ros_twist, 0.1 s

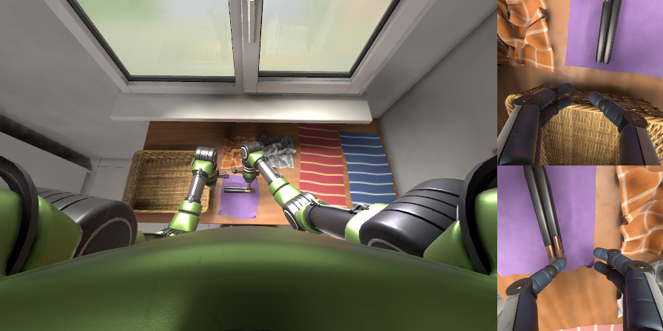R 380 -4 71, 5 1 -100, 100 -6 5, 40, tips 0 -29 145, 12 28 147, -12 28 147. L 368 173 114, 20 0 -98, -98 6 -20, 24, tips 0 22 145, 12 -20 146, -12 -20 146. Base. Head 0 69. Camera 88 1 1027, 36 0 -93, 0 -100 0

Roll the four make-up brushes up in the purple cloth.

right_twist: {linear: {x: 0.028, y: -0.077, z: -0.015}, angular: {x: 0.00, y: 0.00, z: 0.00}}
right_gripper: {position: 0.040}
right_thumb: {thumb_x: 0.000, thumb_y: 0.000, thumb_z: 0.000}
right_index: {index_x: 0.000, index_y: 0.000, index_z: 0.000}
right_middle: {middle_x: 0.000, middle_y: 0.000, middle_z: 0.000}
left_twist: {linear: {x: 0.059, y: -0.038, z: -0.050}, angular: {x: 0.01, y: 0.14, z: 0.00}}
left_gripper: {position: 0.025}
left_thumb: {thumb_x: 0.000, thumb_y: 0.000, thumb_z: 0.000}
left_index: {index_x: 0.000, index_y: 0.000, index_z: 0.000}
left_middle: {middle_x: 0.000, middle_y: 0.000, middle_z: 0.000}
cmd_vel: {linear: {x: 0.000, y: 0.000}, angular: {z: 0.00}}
head: {pan: 0.00, tilt: 0.00}
